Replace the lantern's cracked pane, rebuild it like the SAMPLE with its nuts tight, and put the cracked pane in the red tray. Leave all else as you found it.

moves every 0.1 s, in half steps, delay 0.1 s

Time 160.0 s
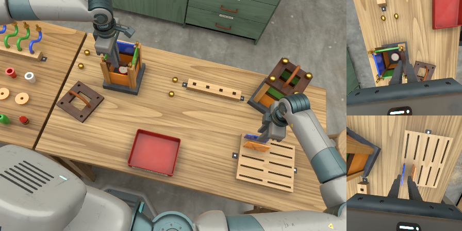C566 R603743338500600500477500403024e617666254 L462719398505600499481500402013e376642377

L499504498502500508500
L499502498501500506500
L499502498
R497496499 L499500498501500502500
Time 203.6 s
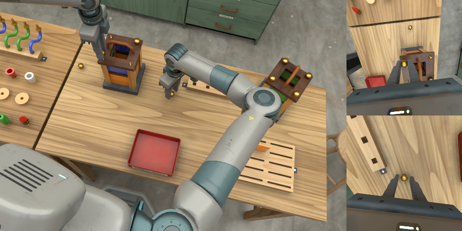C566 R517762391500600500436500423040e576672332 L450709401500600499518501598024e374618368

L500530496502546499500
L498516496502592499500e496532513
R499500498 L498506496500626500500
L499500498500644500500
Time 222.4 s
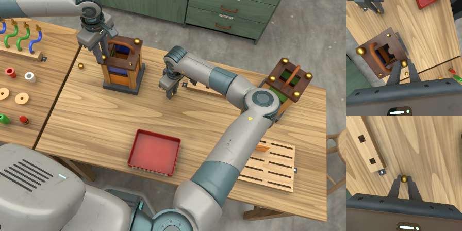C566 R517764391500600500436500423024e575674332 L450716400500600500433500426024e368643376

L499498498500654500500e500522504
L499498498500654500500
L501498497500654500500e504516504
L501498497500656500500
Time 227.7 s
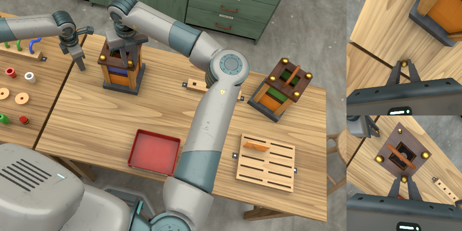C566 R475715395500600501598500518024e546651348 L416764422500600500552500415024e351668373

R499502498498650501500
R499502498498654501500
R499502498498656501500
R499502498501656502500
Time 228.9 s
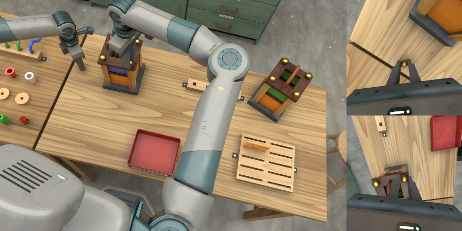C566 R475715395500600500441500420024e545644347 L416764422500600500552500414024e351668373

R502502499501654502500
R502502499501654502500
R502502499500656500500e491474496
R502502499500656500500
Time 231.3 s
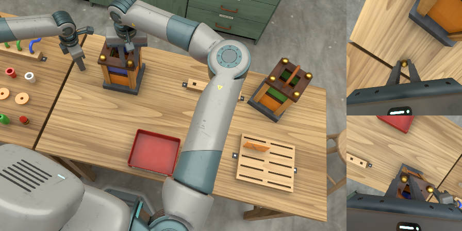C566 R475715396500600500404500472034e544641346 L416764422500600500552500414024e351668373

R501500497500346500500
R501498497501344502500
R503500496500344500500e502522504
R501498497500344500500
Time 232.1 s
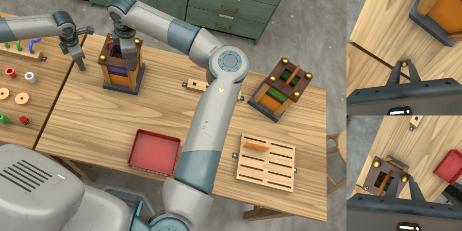C566 R475715396500600500528500404034e545647347 L416764422500600500552500414024e351668373

R501498497500346500500
R501498497500344500500e499516503
R501500497500344500500
R501498497500344500500
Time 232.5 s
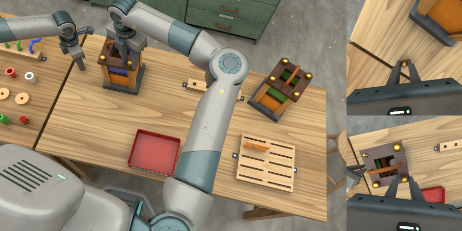C566 R475715395500600500594500467034e546650348 L416764422500600500552500414024e351668373

R503498496500346500500
R504498498500354500500
R501498497500392500500
R501500497500444500466
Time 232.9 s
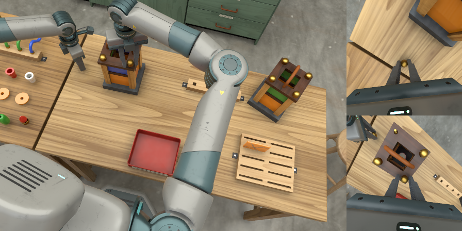C566 R475715395500600500593500536034e546652348 L416764422500600500552500414024e351668373

R501500497500518500500
R501500497500582500500e499490498
R501500497500624500500
R501500497500644500500
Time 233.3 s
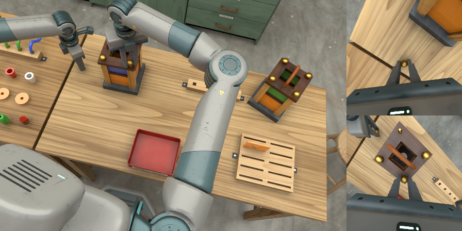C566 R475715395500600500596500527024e546652348 L416764422500600500552500414024e351668373

R501500497500652500500
R501500497500654500500
R501500497500654500500
R501500497500654500500
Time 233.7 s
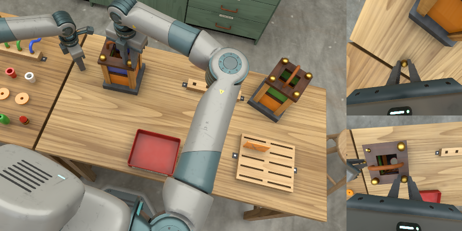C566 R475715395500600500580500440024e546649347 L416764422500600500552500414024e351668373

R501500497500654500500
R501500497500656500500
R501500497500656500500e496482497
R501500497501656502500
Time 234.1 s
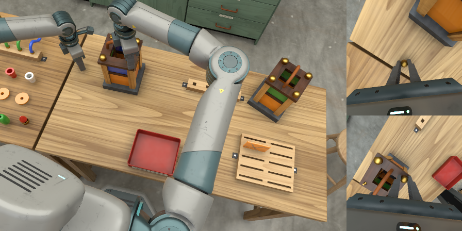C566 R475715395500600500520500402024e545648347 L416764422500600500552500414024e351668373

R501500497501654502500
R501500497501654502500
R502500499500654500500
R502500499501656502500
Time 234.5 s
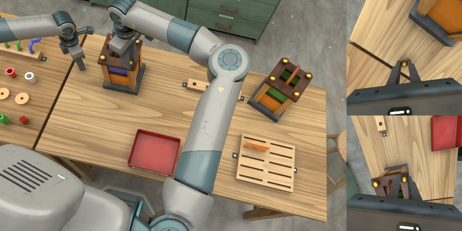C566 R475715395500600500433500426024e545644347 L416764422500600500552500414024e351668373

R502500499501656502500e494476496
R502500499501656502500
R501500497500654500500
R501500497500654500500
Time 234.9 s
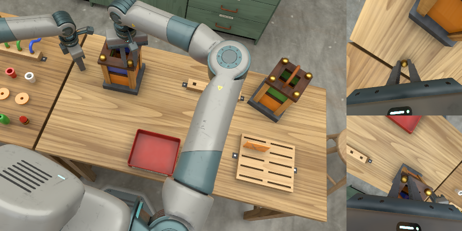C566 R475715395500600500400500501024e544639346 L416764422500600500552500414024e351668373

R501500497500654500500
R501500497500656500500
R501500497500656500500
R502500499501648502500
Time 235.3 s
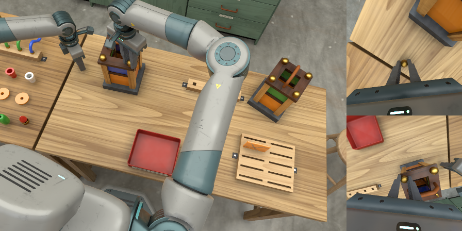C566 R475715395500600500434500575024e543635345 L416764422500600500552500414024e351668373

R502500499501608502500
R502500499500564500500
hold
hold
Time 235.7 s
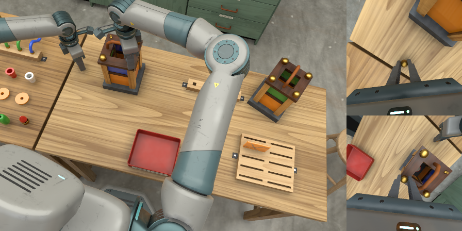C566 R475715395500600500475500597024e542633345 L416764422500600500552500414024e351668373

hold
hold
R501500497500452500510
R501500497500406500500
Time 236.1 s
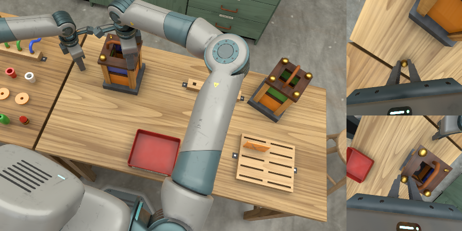C566 R475715395500600500476500597024e542633345 L416764422500600500552500414024e351668373

R502498499501368502500
R504496498501352502500e508528507
R502498499501348502500
R501498497502346499500
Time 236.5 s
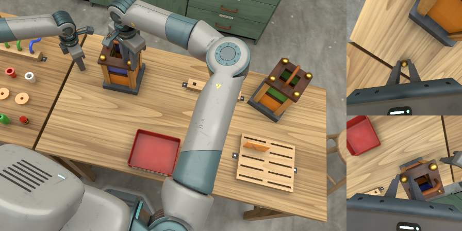C566 R475716396500600500415500552034e544637345 L416764422500600500552500414024e351668373

R501498497502346499500
R501498497500346500500
R503498496500346500500
R501500497500346500500
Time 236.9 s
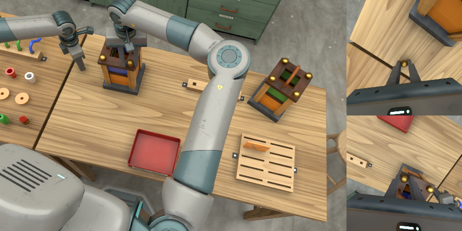C566 R475715396500600500404500472034e545641346 L416764422500600500552500414024e351668373

R503500496500344500500
R501498497500344500500
R503498496500344500500e500522504
R502498499500346500500
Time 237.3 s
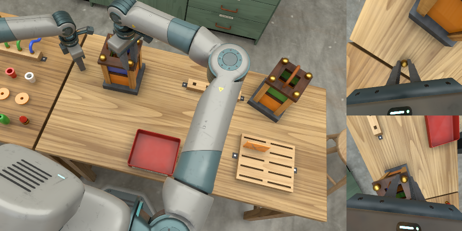C566 R475716395500600500448500415034e545645347 L416764422500600500552500414024e351668373

R502498499500346500500
R501498497500346500500
R501498497500346500500
R503498496500346500500
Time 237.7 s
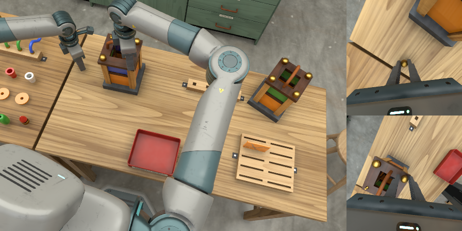C566 R475716395500600500538500408034e546648347 L416764422500600500552500414024e351668373

R503498496500344500500
R501500497500344500500e497514504
R501500497500344500500
R502498499500346500500
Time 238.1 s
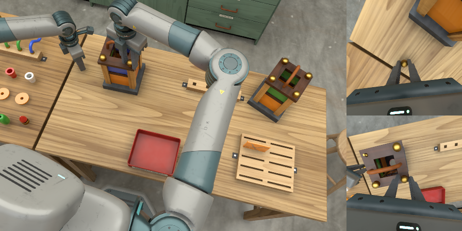C566 R475716395500600500590500457034e546650348 L416764422500600500552500414024e351668373

R501498497500346500500
R501498497500354500500
R501498497500392500500
R501498497500444500466
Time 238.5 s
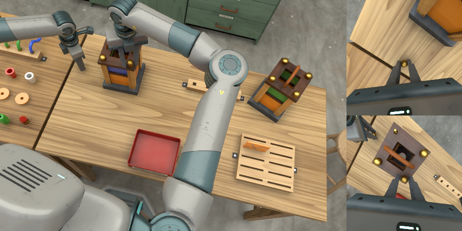C566 R475716395500600500591500542034e546653348 L416764422500600500552500414024e351668373

R504498498500518500500
R504500498500582500500
R503500496500624500500
R501500497500644500500e497488499
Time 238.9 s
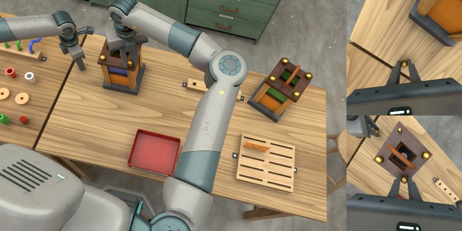C566 R475716395500600500596500527024e546653348 L416764422500600500552500414024e351668373

R501500497500652500500
R501500497500654500500
R501500497500654500500
R501500497500654500500
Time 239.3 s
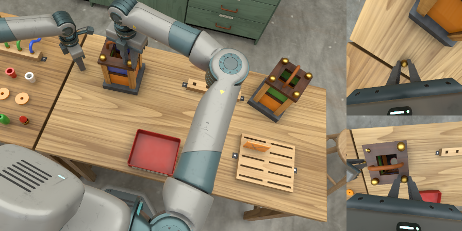C566 R475716395500600500580500440024e546650348 L416764422500600500552500414024e351668373

R501500497500654500500
R501500497500656500500e495482498
R501500497500656500500
R501500497500656500500
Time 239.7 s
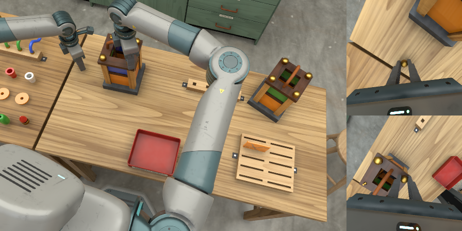C566 R475716395500600500520500402024e546648347 L416764422500600500552500414024e351668373

R501500497500654500500
R501500497501654502500
R501500497501654502500
R502500499501656502500e495482498
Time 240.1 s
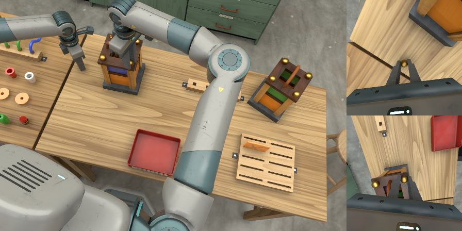C566 R475716395501600500441501419024e545645347 L416764422500600500552500414024e351668373

R502500499501656502500
R502500499501656502500
R502500499501654502500
R501500497501654502500
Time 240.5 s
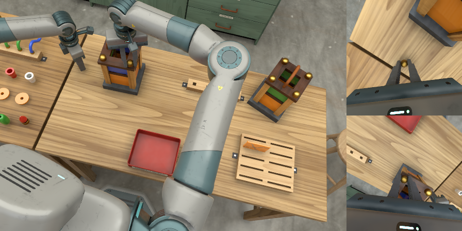C566 R475716395500600500400500490024e545641346 L416764422500600500552500414024e351668373

R501500497500654500500e489474496
R501500497500654500500
R502500499500656500500
R502500499500648500500
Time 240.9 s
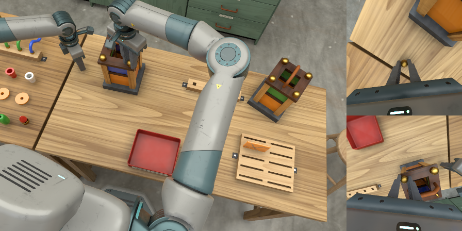C566 R475716395500600500433500575024e543636345 L416764422500600500552500414024e351668373

R502498499500610500500
hold
hold
hold
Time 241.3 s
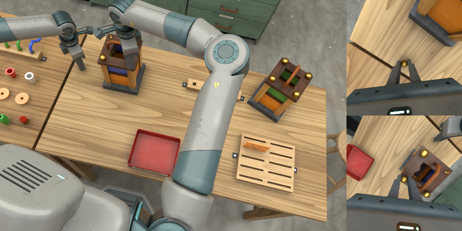C566 R475716395500600500474500597024e542633345 L416764422500600500552500414024e351668373

hold
hold
R501498497501454502510
R501498497501408502500
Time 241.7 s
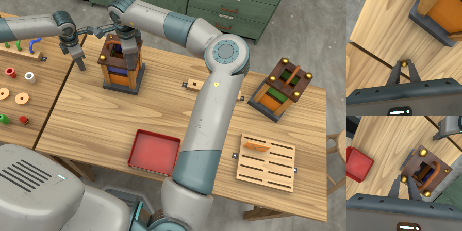C566 R475716396500600500471500596034e542634345 L416764422500600500552500414024e351668373

R501500497500370500500
R501500497502354499500
R501500497502348499500
R501498497500346500500
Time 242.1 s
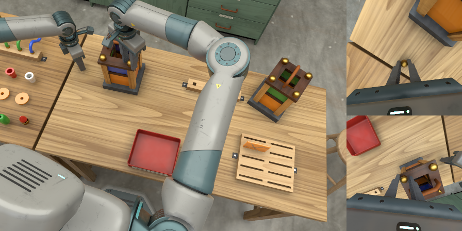C566 R475716396500600500420500561034e543637346 L416764422500600500552500414024e351668373

R503498496500346500500e504524504
R504498498500346500500
R501498497500346500500
R501500497500346500500
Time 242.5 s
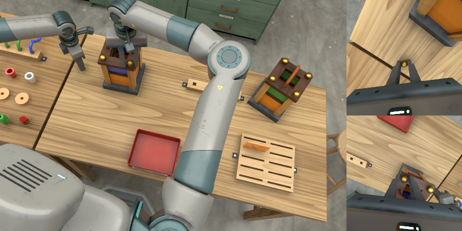C566 R475716396500600500402500482034e544641346 L416764422500600500552500414024e351668373

R501498497500344500500
R501498497500344500500
R503500496500344500500
R502498499500346500500
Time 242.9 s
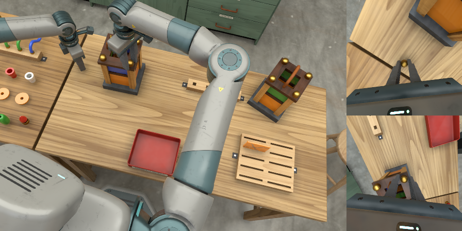C566 R475716395500600500457500410034e545646347 L416764422500600500552500414024e351668373

R501498497500346500500
R501498497500346500500e501516502
R501498497500346500500
R504498498500346500500
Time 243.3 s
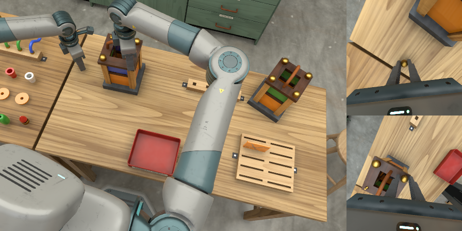C566 R475716395500600500538500408034e546648347 L416764422500600500552500414024e351668373

R501498497500346500500
R503500496500344500500
R501500497500344500500
R502498499500344500500
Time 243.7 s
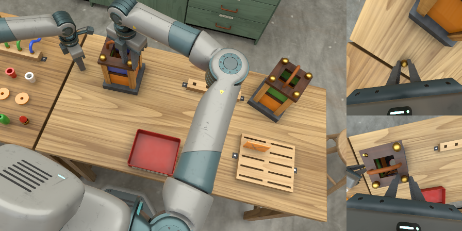C566 R475716395500600500594500467034e546651348 L416764422500600500552500414024e351668373

R502498499500346500500
R501498497500354500500
R501498497500392500500
R501498497502444499466
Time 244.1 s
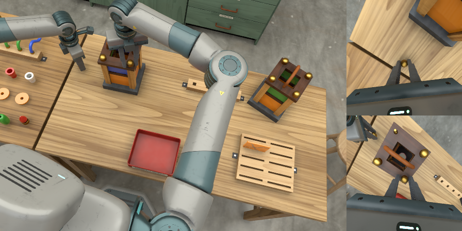C566 R475716396500600500593501536034e546653348 L416764422500600500552500414024e351668373

R503498496502518499500e496496502
R501498497500582500500
R503498496500624500500
R503498496500644500500
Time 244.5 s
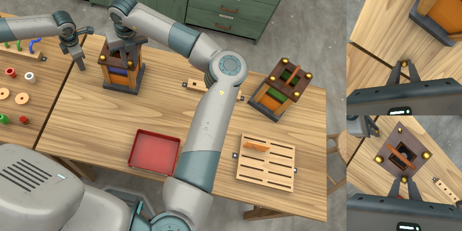C566 R475716395500600500596500527024e546653348 L416764422500600500552500414024e351668373

R501498497500652500500e494488501
R501498497500654500500
R501498497500654500500
R501498497500654500500
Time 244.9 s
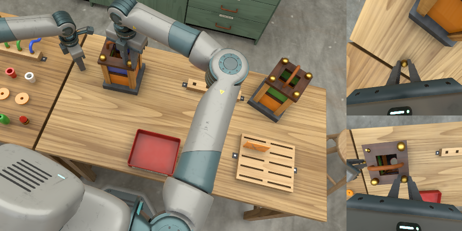C566 R475716395500600500586500449024e546651348 L416764422500600500552500414024e351668373

R501498497500654500500e496482497
R501498497500656500500
R501498497501656502500
R501498497501656502500
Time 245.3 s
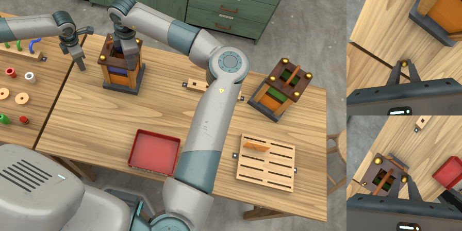C566 R475716395500600500520500402024e545648347 L416764422500600500552500414024e351668373

R501498497501654502500
R501498497501654502500
R501498497501654502500e495482498
R501498497501656502500
